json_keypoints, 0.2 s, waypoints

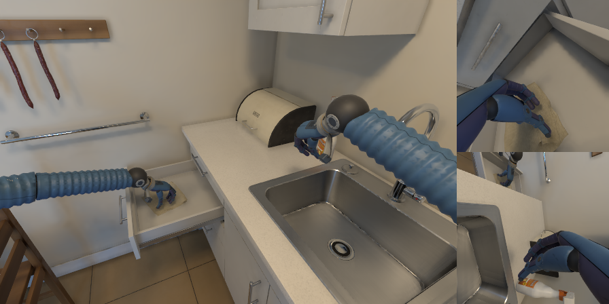R 909 -205 1087, 47 -24 -85, 45 89 0, 18, tips 15 25 144, 23 58 142, 6 58 142, -11 58 138. L 892 426 665, 3 10 -99, -88 48 2, 47, tips 15 -11 144, 23 -73 142, 6 -73 142, -11 -73 138. Camera 241 -167 1457, 80 31 -51, 36 -93 0
{"right": {"points": [852.6, -175.8, 1189.0, 900.8, -222.0, 1087.5, 918.0, -187.9, 1087.3], "thumb": [15.1, 25.1, 144.4], "index": [22.9, 58.5, 142.1], "middle": [6.2, 58.0, 141.7], "ring": [-10.8, 58.5, 137.8]}, "left": {"points": [888.3, 413.4, 784.6, 862.7, 441.5, 665.9, 921.6, 409.6, 664.6], "thumb": [14.7, -10.8, 144.0], "index": [22.9, -72.7, 142.0], "middle": [5.9, -72.9, 141.8], "ring": [-10.8, -73.3, 137.5]}}

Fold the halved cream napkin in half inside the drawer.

{"right": {"points": [852.7, -175.7, 1188.8, 901.0, -221.6, 1087.2, 918.0, -188.1, 1087.1], "thumb": [14.4, 24.6, 144.4], "index": [22.9, 58.6, 142.1], "middle": [6.2, 57.9, 141.7], "ring": [-10.8, 58.3, 137.3]}, "left": {"points": [884.2, 407.5, 781.9, 859.1, 439.6, 663.4, 922.5, 406.0, 662.6], "thumb": [14.7, -7.8, 144.0], "index": [22.9, -74.7, 142.0], "middle": [5.9, -74.9, 141.8], "ring": [-10.8, -75.3, 137.5]}}
